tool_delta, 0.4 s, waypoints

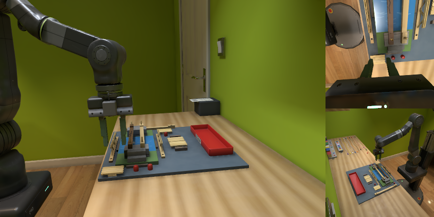R -138 208 598, 1 100 0, 99 -1 10, 36. Base. Camera 1148, -1 21 98, 100 4 0

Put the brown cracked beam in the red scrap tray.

R596533497501501500489 B500500500
